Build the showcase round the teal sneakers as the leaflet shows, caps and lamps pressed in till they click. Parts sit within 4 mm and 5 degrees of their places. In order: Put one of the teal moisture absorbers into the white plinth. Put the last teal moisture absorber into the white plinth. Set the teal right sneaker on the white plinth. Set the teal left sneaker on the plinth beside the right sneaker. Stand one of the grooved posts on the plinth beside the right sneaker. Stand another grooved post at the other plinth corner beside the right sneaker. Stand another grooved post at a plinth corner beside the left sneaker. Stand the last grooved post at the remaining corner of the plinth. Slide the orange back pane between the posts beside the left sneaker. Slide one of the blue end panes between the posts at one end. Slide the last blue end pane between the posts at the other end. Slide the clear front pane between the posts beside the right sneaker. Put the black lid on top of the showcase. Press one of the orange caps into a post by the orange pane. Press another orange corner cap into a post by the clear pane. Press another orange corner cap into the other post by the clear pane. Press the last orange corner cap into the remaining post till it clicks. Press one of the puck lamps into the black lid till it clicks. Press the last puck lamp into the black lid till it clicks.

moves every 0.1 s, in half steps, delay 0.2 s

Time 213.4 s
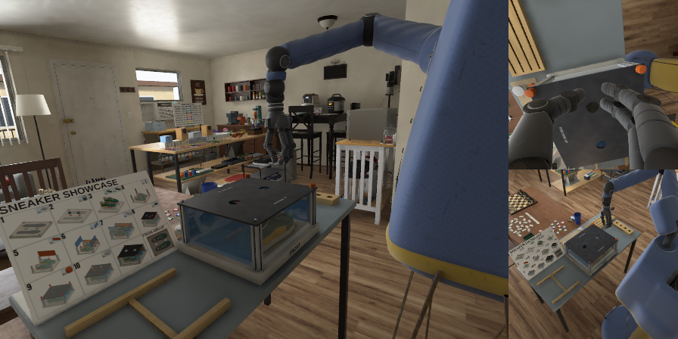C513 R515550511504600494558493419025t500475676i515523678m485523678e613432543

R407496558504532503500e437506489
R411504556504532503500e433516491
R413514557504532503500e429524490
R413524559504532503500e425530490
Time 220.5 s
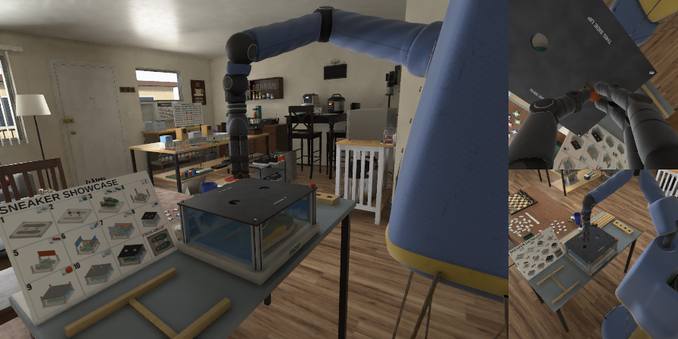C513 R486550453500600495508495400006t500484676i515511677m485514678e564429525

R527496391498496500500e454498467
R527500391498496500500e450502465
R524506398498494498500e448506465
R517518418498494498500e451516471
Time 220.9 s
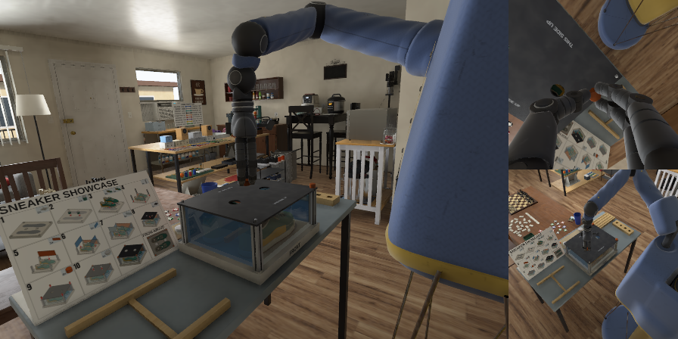C513 R492550430500600494511494401006t500484676i515511677m485514678e553427516

R512530443496496499500e466526485
R508536471
R503536490498498500500
R502524498
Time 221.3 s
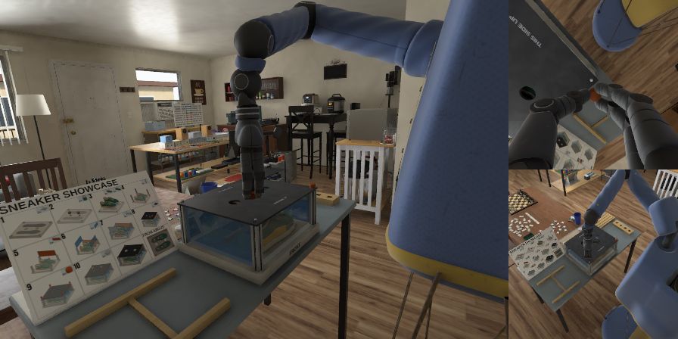C513 R495555418501600493514493401006t500484676i515511677m485514678e545431511

R500508498
hold
hold
hold
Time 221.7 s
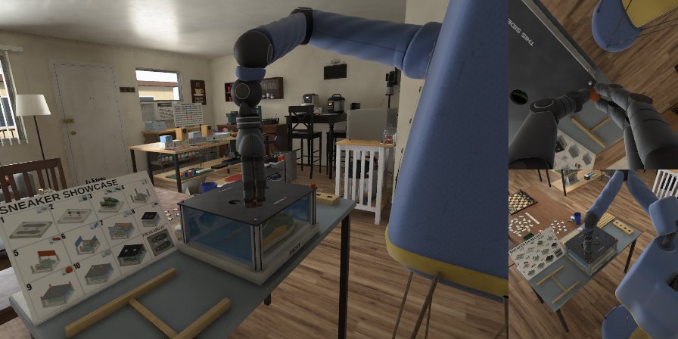C513 R495559418502600493514493401006t500484676i515511677m485514678e543433511

Rt500524489m500476488
hold
hold
R504518503500500502500
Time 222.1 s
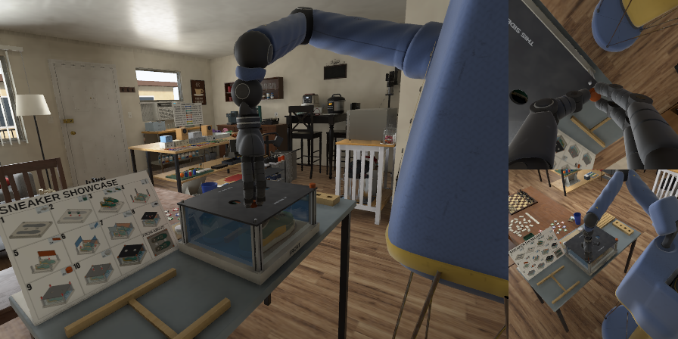C513 R495559418502600493514493401006t500484676i515511677m485514677e543434511

R507536507
R509542509498500502500
R505534505
R504524501
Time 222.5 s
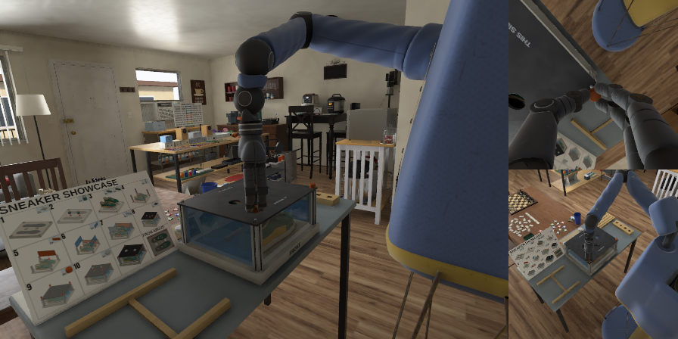C513 R496566420500600492514492401006t500484676i515511677m485514677e544439514

R501516496
R501510496
R501510496
R500512498e499508504
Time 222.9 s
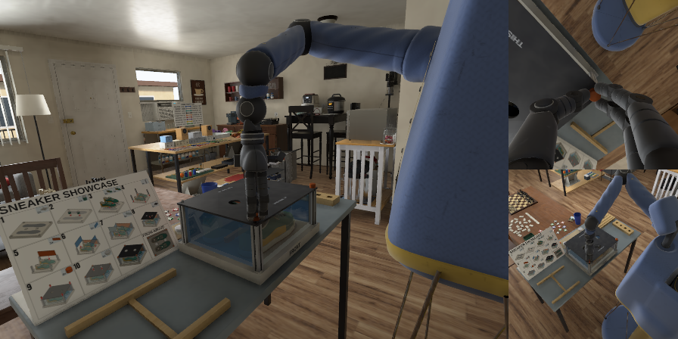C513 R496569420500600492514492401006t500484676i515511677m485514677e543442515

R500516498e498510502
R500522498
R500526498t500525487m500479491
R500528498
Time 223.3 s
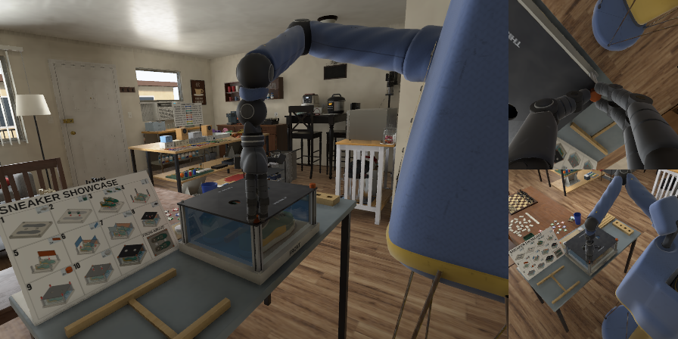C513 R496570420500600492515492401006t500485675i515511677m485515677e542442514

R500526498
R501514496
R501504496
R503496496
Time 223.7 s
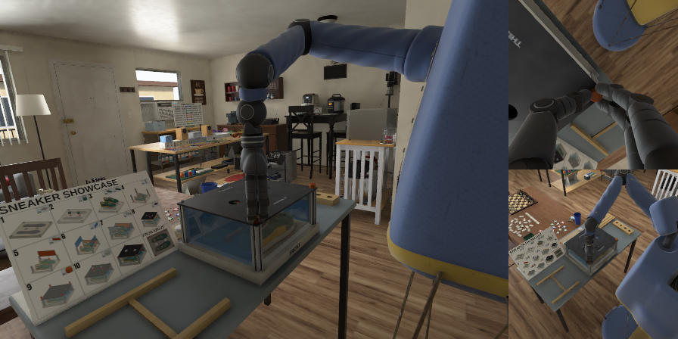C513 R496571420500600492515492401006t500486674i515513677m485516678e542442514

R503492496
R503490496
hold
R500492498
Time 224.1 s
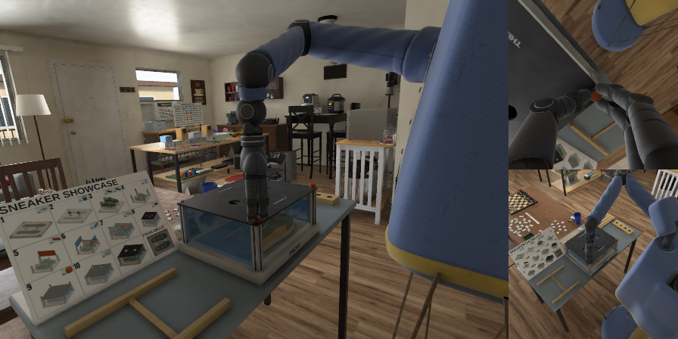C513 R496570420500600492515492401006t500485675i515512677m485516678e543442515

hold
hold
hold
R501500496
R501504496
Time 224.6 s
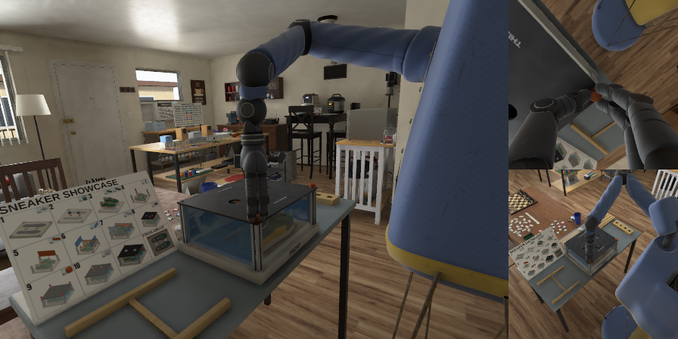C513 R496570420500600492514492401006t500485675i515512677m485516678e543442515

hold
R500500498
hold
hold
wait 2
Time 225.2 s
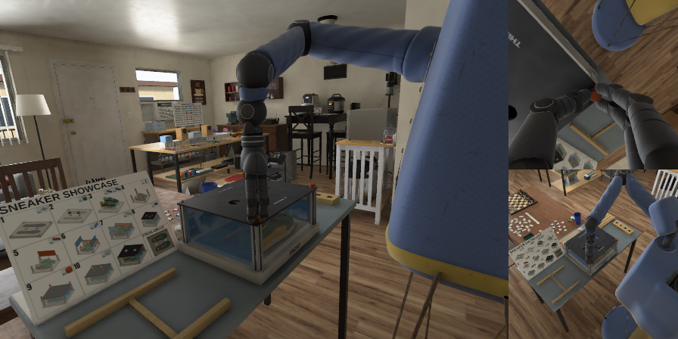C513 R496570420500600492515492401007t500485675i515513678m485517678e543443515

hold
R500502498
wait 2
Rt500513495i500491497m500489496
Rt500501500i500499500m500499500
Rt500498500i500501500m500501500
Rt500497500i500502500m500502500
Rt500496500i500503500m500503500
Rt500493501i500508500m500505500
Rt500491501i500509500m500505499
Rt500489502i500510500
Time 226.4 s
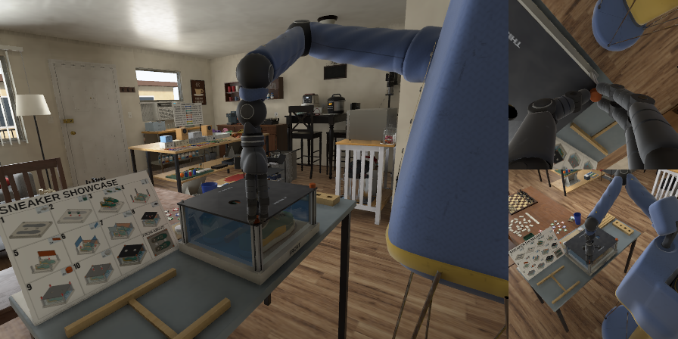C513 R496570420500600492514492401013t500483674i515516677m485520678e543443515

Rt500489503i500504501m500502500
Rt500489503i500500501
R500488498t500490503m500500501
R500464498t500490504m500499500e516476504
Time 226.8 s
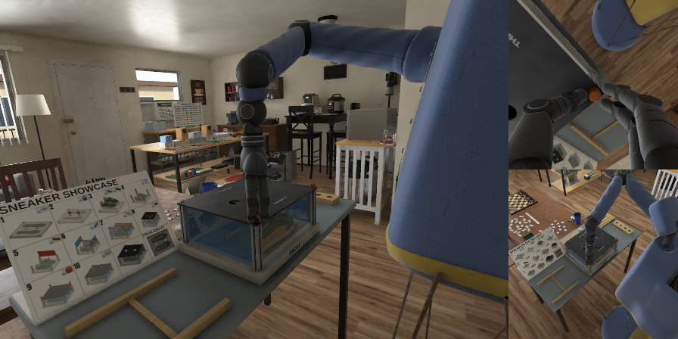C513 R496570420500600492514492401024t500478675i515525678m485524678e543443515

R501434496t500499502e526454504
R501408496t500505500e534438501
R501396496500498500500t500507499e539434497
R496388499e543432498
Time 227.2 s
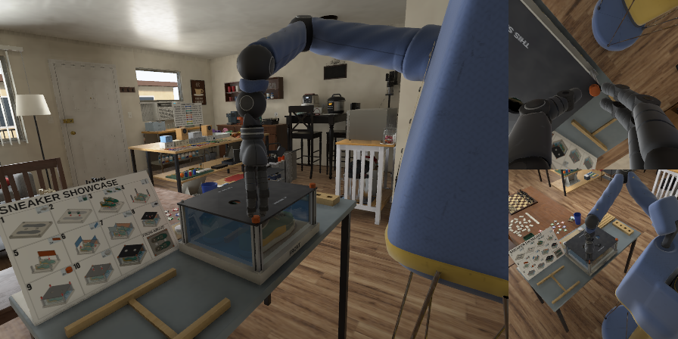C513 R496561420500600492514492401031t500469678i515523678m485523678e547433514

R487386506500496498500t500503499e543432496
R475394517500494498500t500501499e541438494
R459402531502492498500
R443416545502492498500
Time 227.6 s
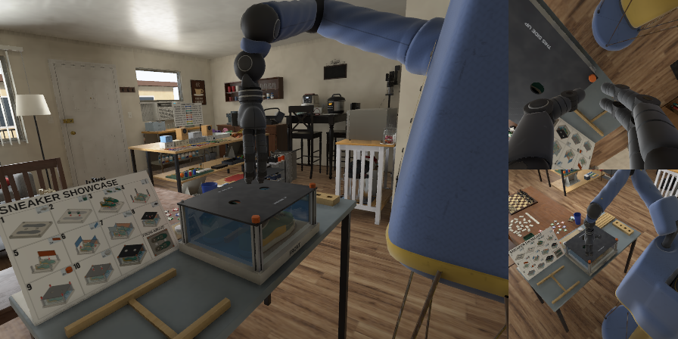C513 R494535422500600492518492402025t500475677i515523678m485523678e556418513

R432436555502492498500
R425454562502492500500e508480489
R418466567502492500500e500476482
R418476569502492500500e497460465
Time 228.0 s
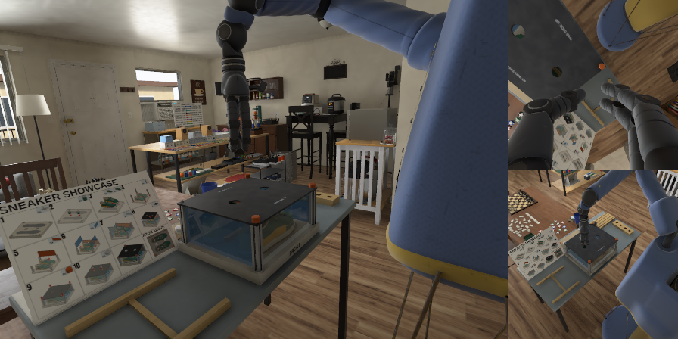C513 R482522432501600492523492403025t500475676i515523678m485523678e560411511

R416482569504494501500e487464462
R416488569504494503500e476486468
R416496571504494503500e469502476
R415504573504494503500e461512476
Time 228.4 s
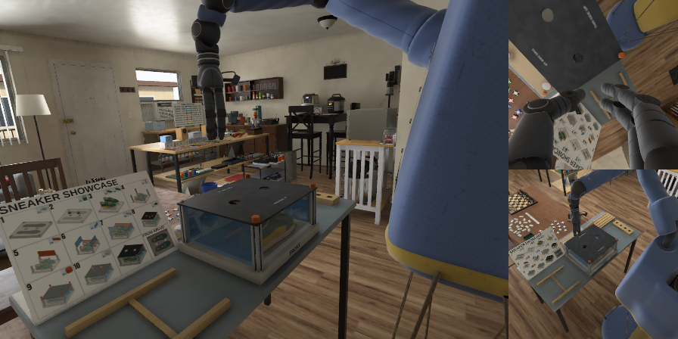C513 R465517447502600493528492404025t500475676i515523678m485523678e557405504

R416510571504494503500e455518476
R414514571504494503500e448522471
R416518569504494503500e446526468
R418524567504494503500e440532466
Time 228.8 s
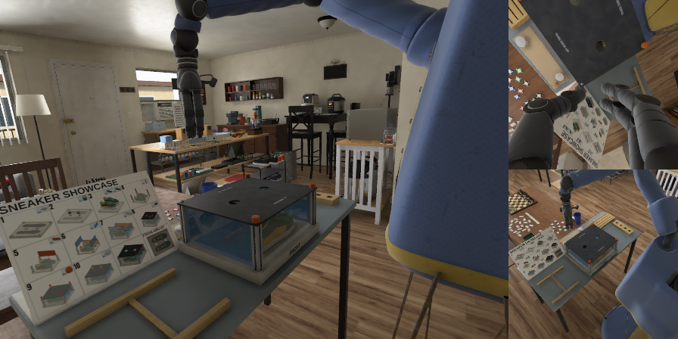C513 R447519464502600493532493406025t500475676i515523678m485523678e548408498

R418532567504494503500e436544467
R420538568504492503500e431558470
R427550563504492503500
R429562559504494503500
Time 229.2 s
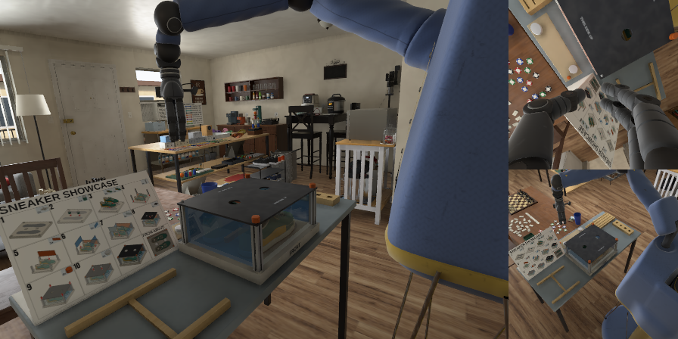C513 R429524479502600494537494407025t500475676i515523678m485523678e536416491

R437572550504494503500
R446584543504494503500
R457596534506494503500
R468604526504494503500
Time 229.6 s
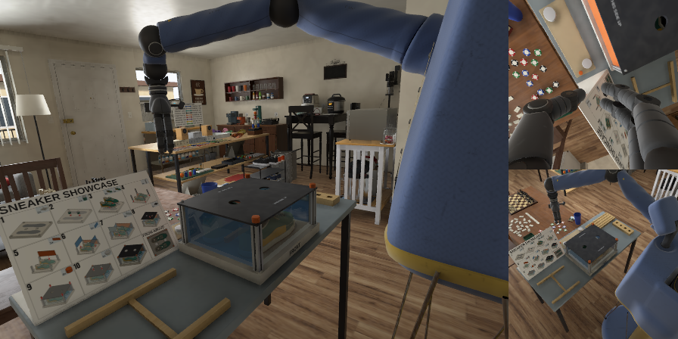C513 R413540493502600495542494410025t500475676i515523678m485523678e522430485

R478608515504494503500
R484612510e467606506
R492614503504498503500e472610510
R498618502502498502500e477596505
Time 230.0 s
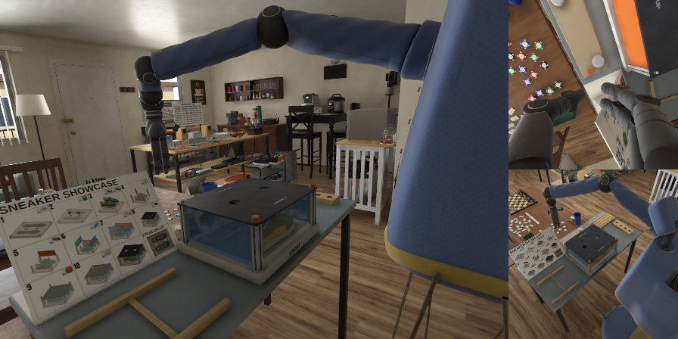C513 R408560497502600496546495411025t500475676i515523678m485523678e515448484

R498616498e480598501
R499612496502498502500e482602500
R501604496
R503590496
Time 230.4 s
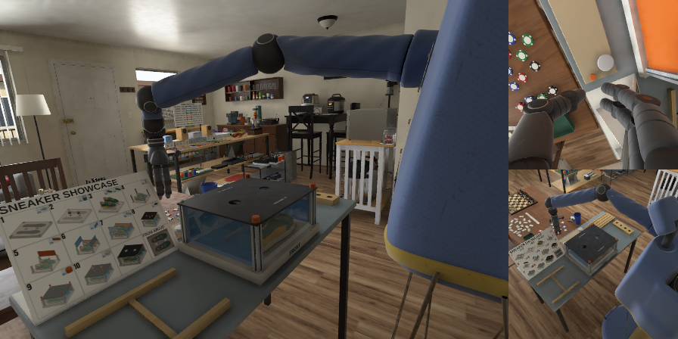C513 R407584498502600496547496412025t500475676i515523678m485523678e512467486

R503568494502500500500
R501550496e486562482
R501532496e490554484
R502516498
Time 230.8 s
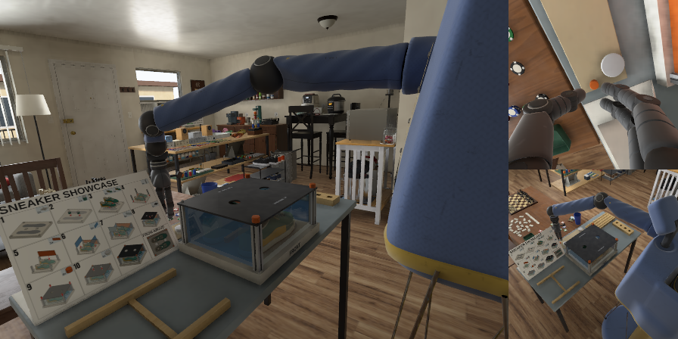C513 R407602498502600497547496412025t500475676i515523678m485523678e510479485

R504502499
hold
hold
hold
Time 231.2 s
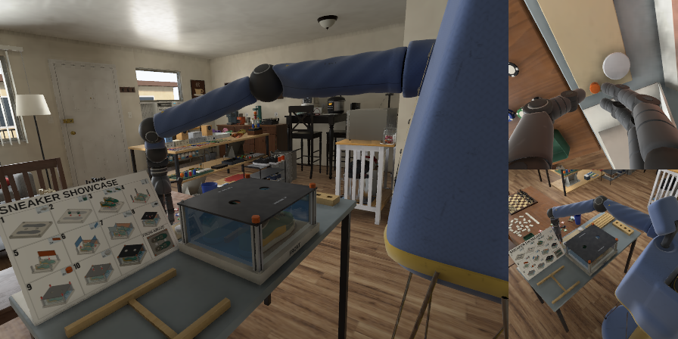C513 R407606498502600497547497412025t500475676i515523678m485523678e510482485

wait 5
R503496496
hold
hold
hold
R503514496
R505530497
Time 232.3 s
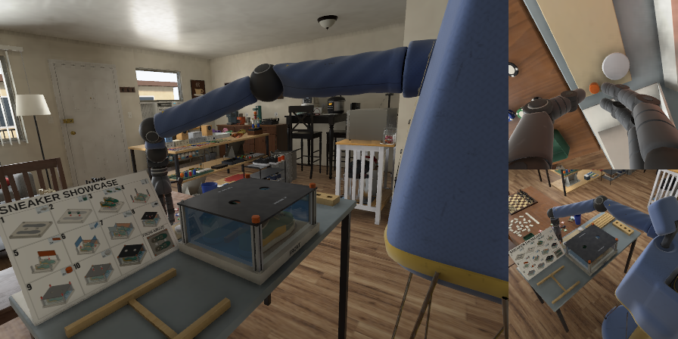C513 R407606498502600497547497412025t500475676i515523678m485523678e510482485

R505536497
R502528498
R500516498
hold
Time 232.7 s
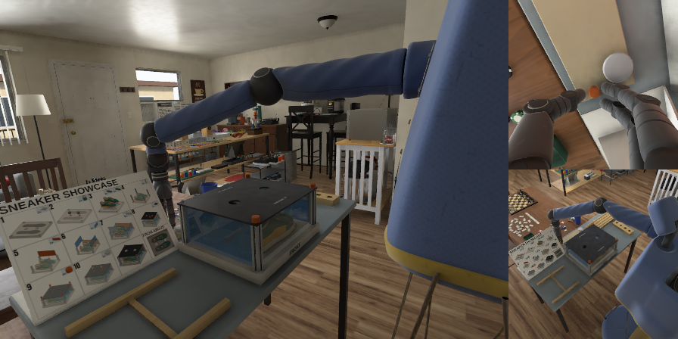C513 R407612498502600497547496412025t500475676i515523678m485523678e510487484

R503498496
hold
Rt500504500i500495500m500496500
Ri500494500m500495500
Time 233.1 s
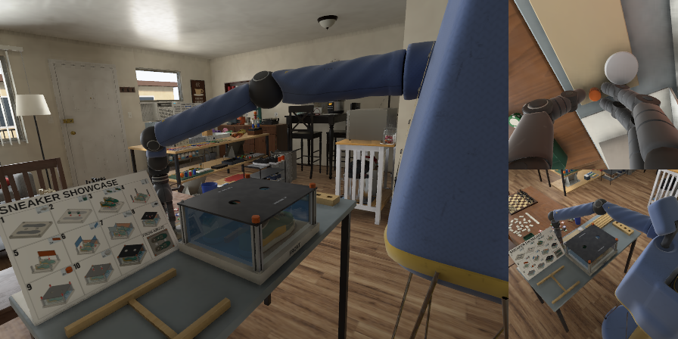C513 R407613498502600497547497412025t500475676i515523678m485523678e509487484

Rt500505500i500494500
Rt500505500i500494499m500495500
Rt500505500i500494500m500495500
Rt500505500i500494500m500495500
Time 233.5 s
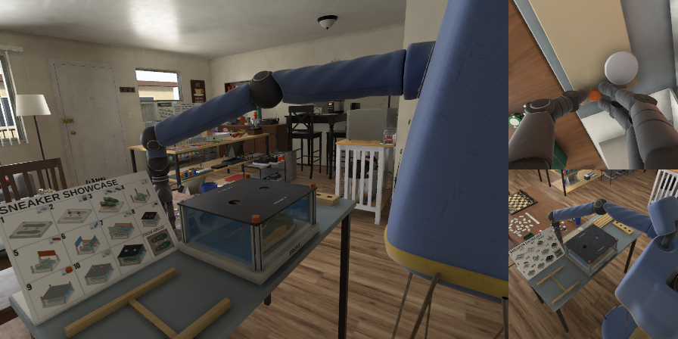C513 R407613498502600497547497412016t500479676i515517678m485519678e510487484

Rt500501500i500499500m500499500
Rt500510496i500493497m500493497
Rt500520490i500486493m500485493
Rt500528486i500480490m500479491
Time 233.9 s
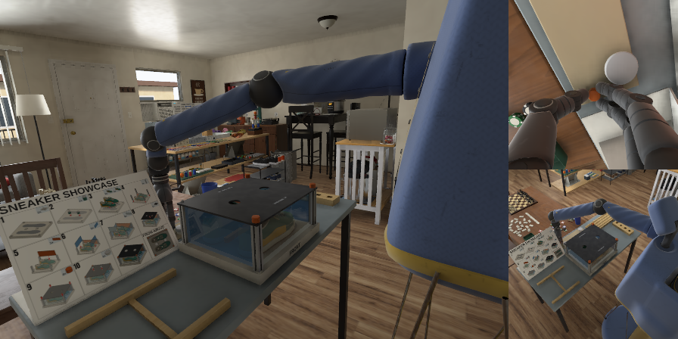C513 R407613498502600497547497412011t500481677i515514679m485516679e510487484

R503492496t500525487m500479491
R503472496t500525488
R502446498i500483492m500478490
R502420498
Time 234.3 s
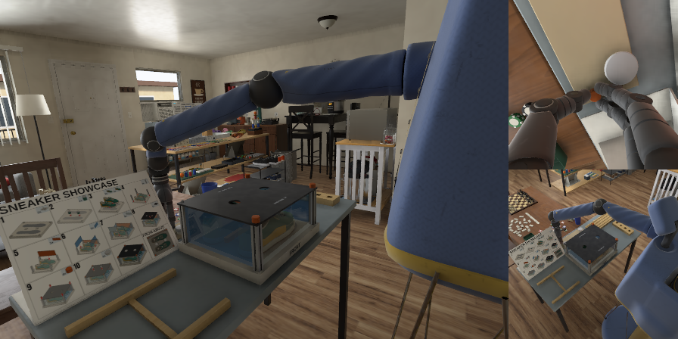C513 R407611498502600497547497412006t500485675i515511677m485515678e510486485

R505406497
R503394496
R503392496
R503388496
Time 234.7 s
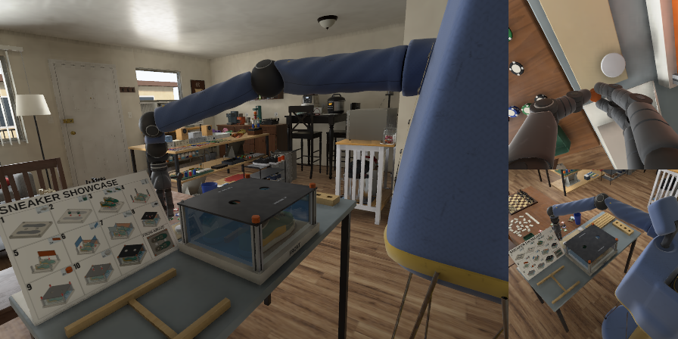C513 R407595498501600498547497412006t500485675i515511677m485515678e512473488

R505390495
R505386493
R508388489498500498500e501442480
R513392482e505430478
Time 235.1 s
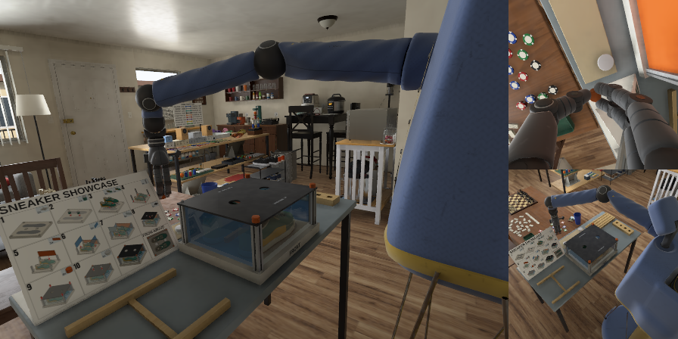C513 R408572498501600497547497412006t500485675i515511677m485515678e515458489

R520394474e511420479
R532406460498500498500e521428493
R544418445e530428502
R554442433e537434511
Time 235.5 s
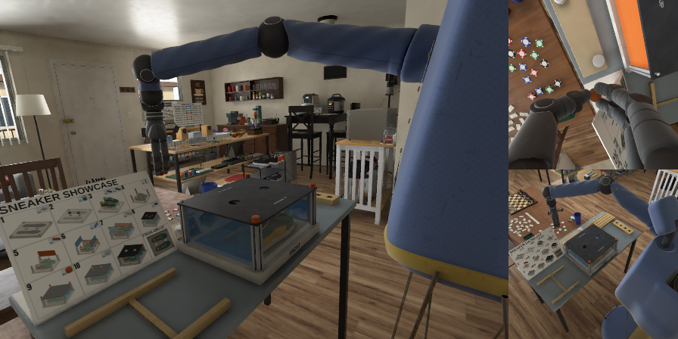C513 R410549494501600497547497412006t500485675i515511677m485515678e521440488

R562464420496500497500e538452519
R566492414
R566510414496500497500t500524488i500484493m500477489
R562538420
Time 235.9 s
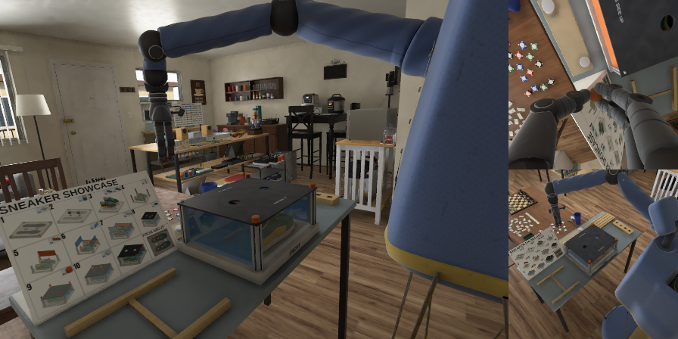C513 R422539479502600496547496412006t500485675i515511677m485515678e531427494

R552556430496500497500
R535568452
R515564476496500497500e486542510
R505556491
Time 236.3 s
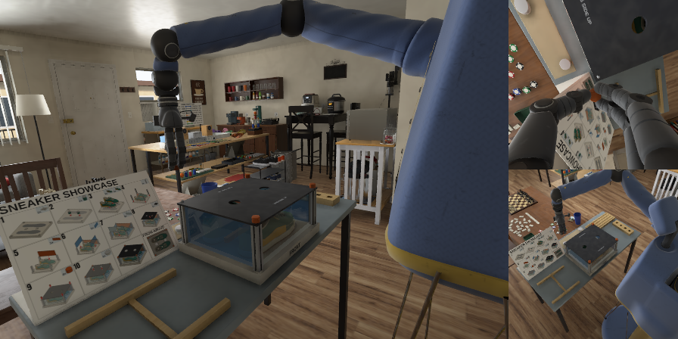C513 R434547464503600495547494412006t500485675i515511677m485515678e534432501

R501542494
R501524496
hold
R500498498
